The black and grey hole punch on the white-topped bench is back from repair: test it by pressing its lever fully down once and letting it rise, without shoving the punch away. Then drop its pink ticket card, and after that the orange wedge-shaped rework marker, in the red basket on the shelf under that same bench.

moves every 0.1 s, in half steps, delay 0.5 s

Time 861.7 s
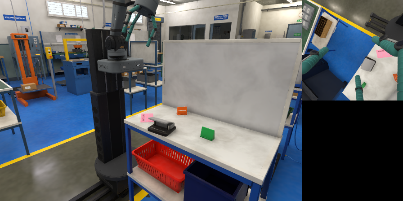C519 R480500460463589475451504587128e462435517

hold
B500498503
B500494510
B500488519
B500481530
B499474539
B498469548
B497463556
B495458562
B492454568
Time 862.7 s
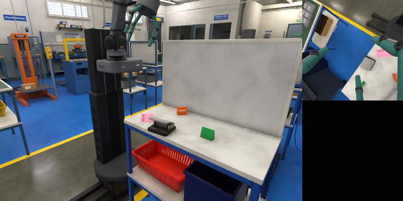C519 R483500460464589473448504585128e462435516

B489451573
B486448578
B482447580
B479448581
B476449580
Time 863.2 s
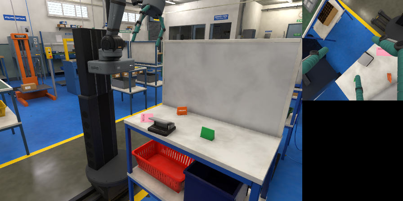C519 R492500459470589466432504573128e461435510

B473452578
B471456576
B471460573
B471464568
B472470562
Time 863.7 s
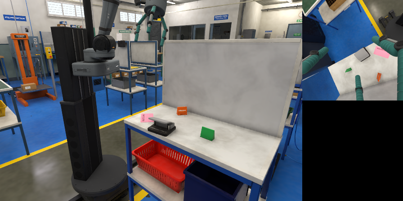C519 R498500464481589459413504549128e455435504

B475475555
B478480547
B481485538
B485488529
B490492519
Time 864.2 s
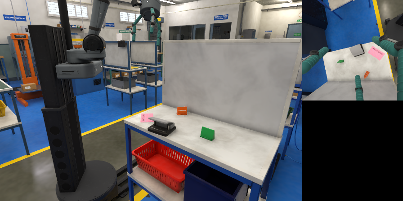C519 R496500475493589455403504524128e444435501

B495497509
hold
hold
hold
hold
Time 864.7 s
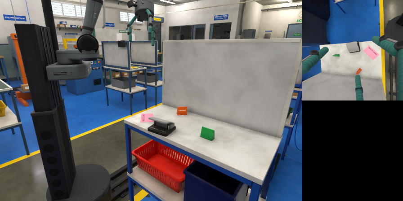C519 R492500483500589455401504509128e436435501

hold
hold
hold
hold
R503506494496496499460
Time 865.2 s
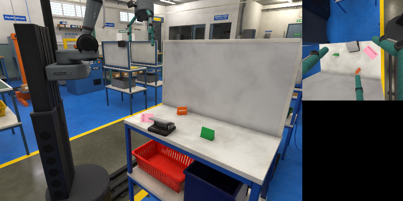C519 R492500484500589455400504508128e435435501

R508512489492490501460
R513522482486482500460
R518530475482474501460
R521536469482470501460
R522540467482470501460
R522542467484470501460
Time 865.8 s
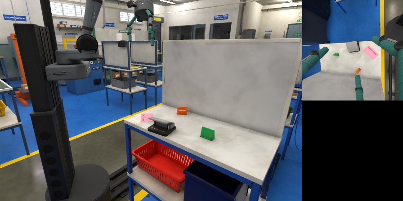C519 R492501483501589454400504507126e435435501

R522544467485468504460
R522546465487466504460
R520548465489466504460
R518550464491464505460
R518550464493464505460
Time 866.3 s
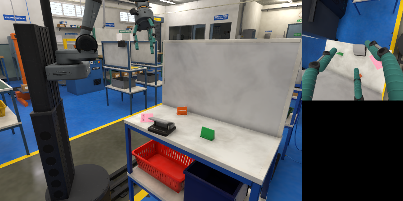C519 R497509476512580442401503484085e434435500

R516548464495464503460
R516548466497464504500
R514548466497464504500
R513548468497464506500
R511546469497464506500
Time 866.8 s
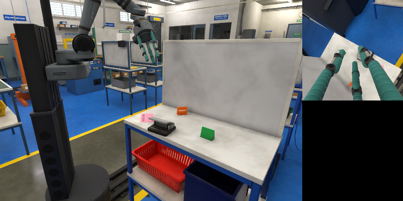C519 R503522467528573438411495454040e435436496

R511544469497464504500
R509540471499464504500
R508538473499464504500
R508536473497464504500
R508534477495466503500
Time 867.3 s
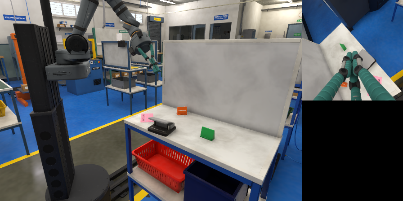C519 R507536458544573447431489428002e435438489

R505524483498474502500
R504512488498482502500
R503504492
hold
hold
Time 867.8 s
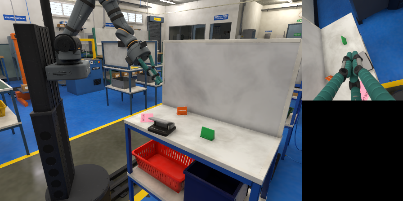C519 R509547450556574462459484410002e435443477

hold
R500500500
R500508500e494512499
R500522500e494526499
R500536500e496536499
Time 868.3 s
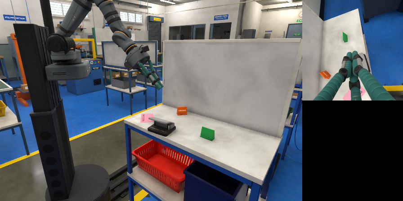C519 R510551448559574469473482406002e434446472

R500548500e502546498
R500548500e504546499
R500538500e500536500
R500536500e500538500
R500540500e500540500
R500540500e500540500
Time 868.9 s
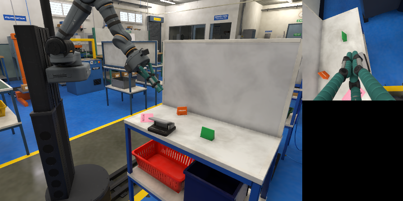C519 R510556448559574469472482406002e434451472

R500538500e500540500
R500536500e500538500
R500538500e500538500
R500534500e498536500
R500522500e494526501
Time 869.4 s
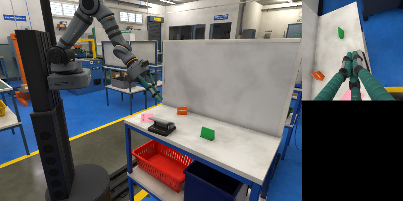C519 R510568448559574469472482406002e434463472

R500508500
hold
hold
hold
hold
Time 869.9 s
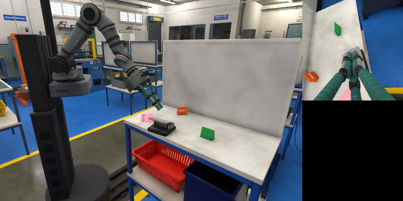C519 R510578448559574468472482406002e434473472

R500520498
R501540496
R503548496
R501546496
R499540496
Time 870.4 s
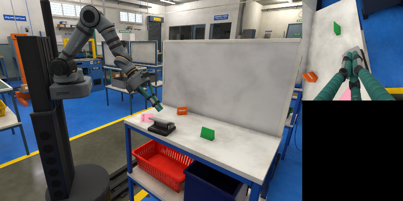C519 R510579448559574469472482406002e433474472

R497534495
R495534495
R496536497502498502500
R496534497
R498532498
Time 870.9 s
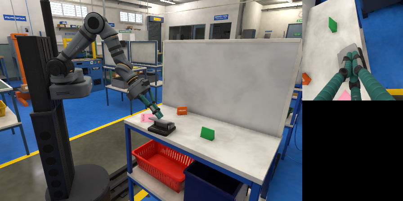C519 R510589447559574468472482406002e438481471

R498534498
hold
hold
R500518502
R501500504
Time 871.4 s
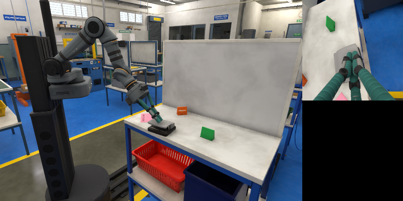C519 R509593445561572468472483406002e439486470

R503478507
R502460512
R496450522498500500500
R490444539496502497500
R483458564495504495500
R478482586491504494500
R475502593488504496500
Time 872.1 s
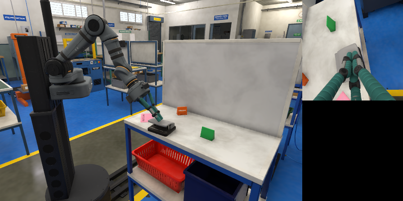C519 R510590446560574469473482405002e438483470

R473516593490506498500
R471532589489506502500
R472546583489506504500
R474558573489508506500
R477562565491508509500
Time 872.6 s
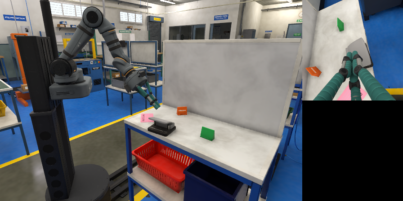C519 R506579460562571465471480407002e434474481

R482550546493506507500
R490534527497504506500
R494518511
hold
hold
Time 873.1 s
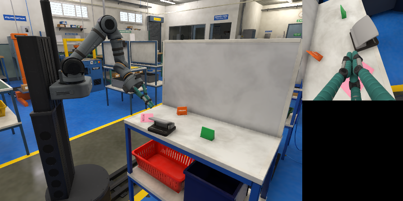C519 R499588482559567455466470411002e443481507

hold
R498518498
R498534498
R498536498
R498532498
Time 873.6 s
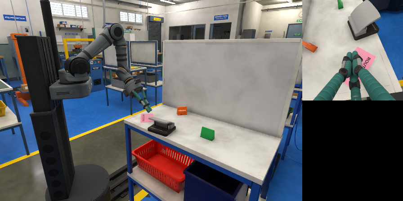C519 R496596489554568451464466413002e448488518

R500526500
R498520502
R488512510
R478512521
R469512531e477504529
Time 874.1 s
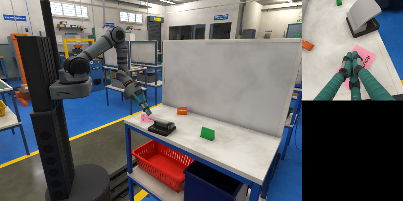C519 R496602488554568450464465413002e450493520

R464512537
R461512538
R464512537
R469512531
R475510526
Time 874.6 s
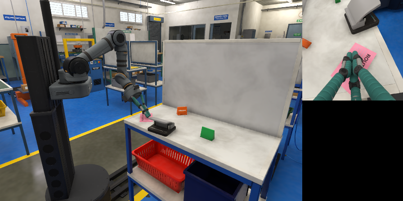C519 R494605490555567450463466413002e449496523

R485496518
R490478513501500504540
R475468530492502497540
R452472561485504490540
R440486579480506485540
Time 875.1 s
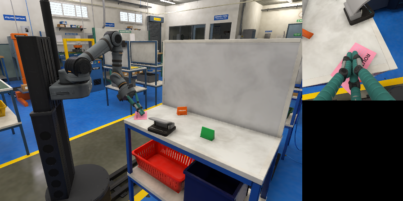C519 R485605498556565449463465414002e442497534

R440502579477508482538e430562620
R444524570477508482500
R452540559478508484500
R472544536484506487500
R490538515491504492500
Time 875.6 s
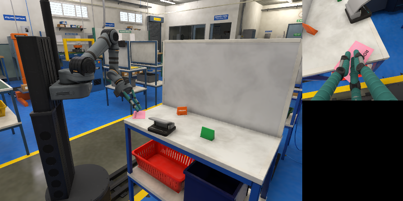C519 R477599506557562447462463416016e434494543

R498522500
hold
hold
hold
R521500481
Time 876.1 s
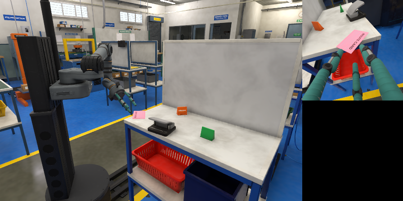C519 R465606523562541433450455426054e419516571

R543500460
R550500453500500500500
R545500459500498500460
R533500471500498500460
R522500479500500498460
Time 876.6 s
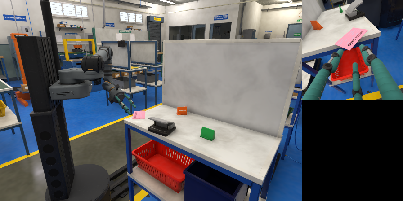C519 R464608523562539432449454427054e419520572

R510498489
hold
R500496502498498500500
R500496502
hold
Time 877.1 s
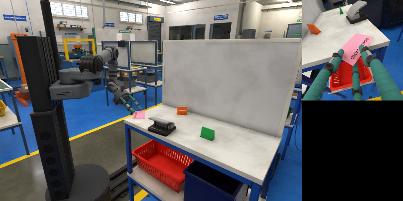C519 R476608513562540432449454427047e431520566

R502504502504500503500
R501508504506500503490
R501508504506498503490
R501506506505498505490
R498496510
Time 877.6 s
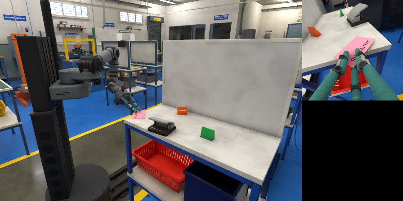C519 R477607512562537431448454428021e432520566

R491484519507498505491
R474474532507498505492
R463472543507500505493e460450498
R473482530508500503494e473464492
R488496510506500503495e490484496
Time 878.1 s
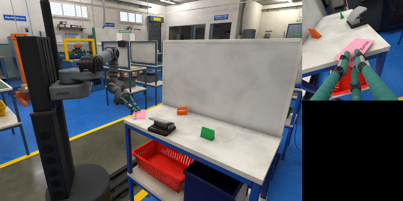C519 R476606511562535430448453429016e431521567

hold
R500504502
hold
hold
R494522509505500505500
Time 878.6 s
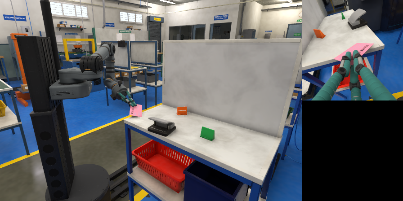C519 R471599518563537432449454428007e425513567

R489544516507500507500
R481576529512498514500
R473606540519498523495
R472626550525496530492
R479642557530494539490
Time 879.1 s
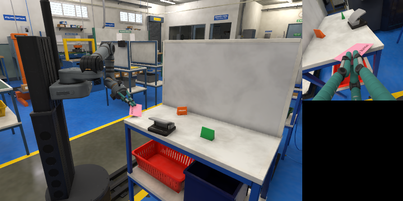C519 R470600518563538432449454428007e424512568

R504498499502500502490
R504498499502500502490
R506504499509500510490
R504506499510500512490
R502506500507500507490
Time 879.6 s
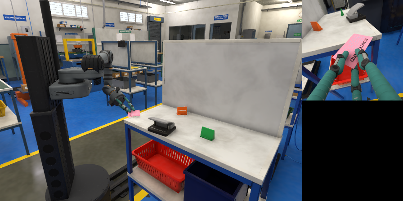C519 R466611520564533430449451430028e420527574

R502506502505500507490
R502502502
R499488504
R499472508505500505490
R499456518505500505491
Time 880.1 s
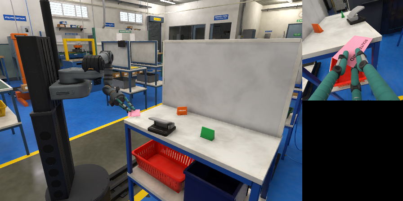C519 R467609520564531430448451430023e419527575

R495446530504500503492
R486456548504500503494
R478474561503500505500
R480490560507500507500e489474508
R486500548507500507500e494480497
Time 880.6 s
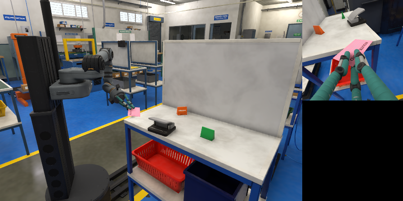C519 R467604520564533430449451430014e419522574

R494502525506500503500e498490500
R499502508502500500500e499496504
hold
hold
R497518504501498504500
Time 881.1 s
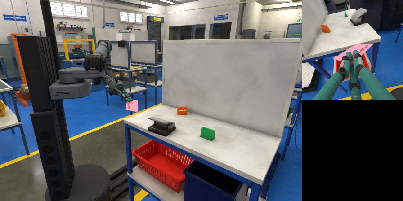C519 R462596534562539432451452427007e417509575

R497540508503498509500
R500570510503494517500
R509592508504490523500
R532594493501488529500
R553584476495486530500
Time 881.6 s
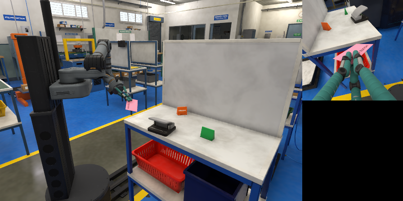C519 R462597536562541433452452427007e417508576

R567570460490482527500
R573560451486482522500
R569560448485480518500
R567564448483480516500
R561572451482478513500
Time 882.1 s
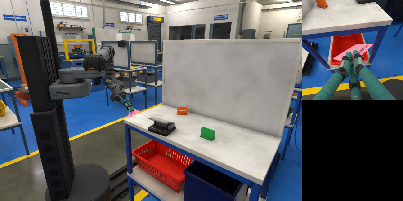C519 R466618536558552437467445423007e421519577

R554580456482478511500
R547586461480476511500
R542588466480474511500
R542588468480472513500
R544586469479472515500
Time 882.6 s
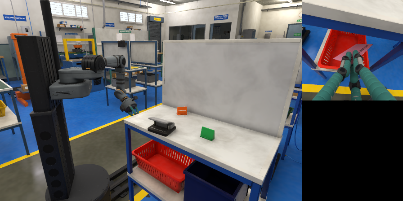C519 R485636523557554438491429430007e441535571

R550578466483472517500
R557572461487474520500
R562568457498478526500e543528396
R559564459507482530500e544508390
R546548467511488522500e538498415
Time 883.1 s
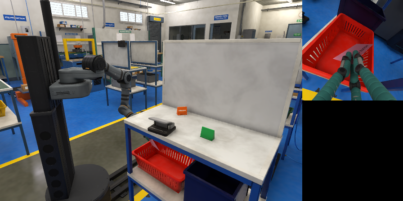C519 R497659513564549441514417446007e451562561

R528530480510494514540e523498445
R513514494507496507540e514496474
R506504499504498503540e506494489
R502500500500500500537
R500498500500500500500
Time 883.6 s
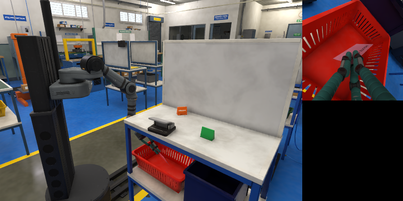C519 R511678502563560450541420455007e461575538

R500500500
hold
hold
hold
hold
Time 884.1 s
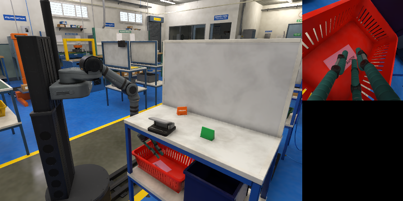C519 R514681501561565453545424454032e464575531

R496484510494498497500
R492466523490494496500
R478450547488492496500
R465438565487492496500
R457436576488492496500
R453436579494494499500
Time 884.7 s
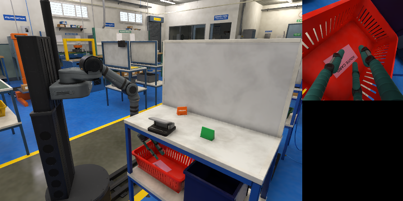C519 R514681501561564453545424454049e464574531

R451436577498496502500
R451434575501496504500
R454430572503498505500
R457424568503498505500
R463416563505496505500
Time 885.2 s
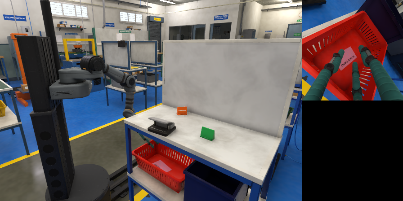C519 R505666516567558453546418465049e459565549

R471410556507496505500
R479404543507498505500
R488398535508496503518
R502394523508496503500
R515392508508496503500
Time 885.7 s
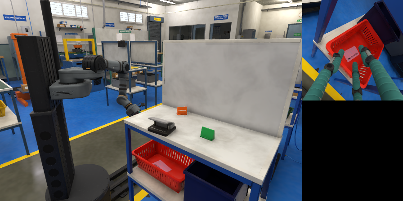C519 R493647535567561458550421464049e447545569

R530396493508496501500e508390426
R542402478508494501500
R555412462508494499500
R565424452506494499500
R574442443506494499500
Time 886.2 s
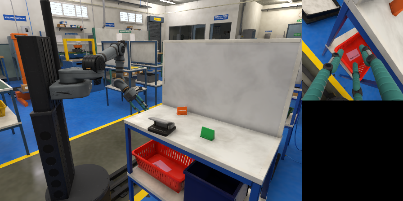C519 R490619545566567466555427461056e441514570

R579456436506494499500
R582470430507494497500
R583482428505492497500
R583490424505492497500
R581494424507492497500
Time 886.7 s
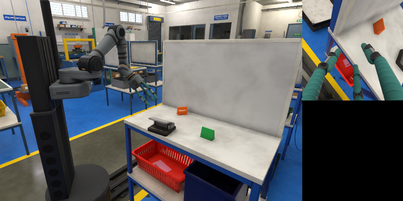C519 R503596537566571476559431458067e446488546

R579492424507492497500
R575486425507494497500
R558484443505494497500
R537486461
R517492483502498498500
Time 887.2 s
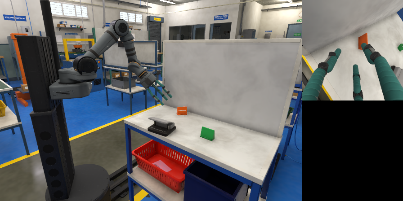C519 R525590518568571483561432459067e455483520

hold
R502500500
hold
hold
hold
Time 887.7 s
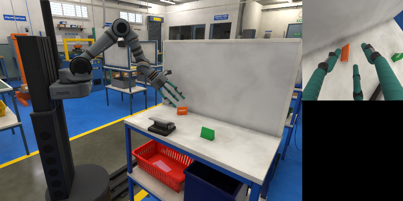C519 R541587503570571489562433459067e460484502

R508524499498498500500
R516548499
R522558500498498502500
R520552499
R514540498498498500500
R511528498500498498460
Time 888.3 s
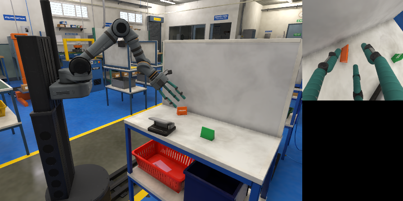C519 R541588503570571490562433459067e460484500

R506514499500500498460
R502506500500500500460
R502508500500500500460
R500506500500500500460
R500504500500500500466
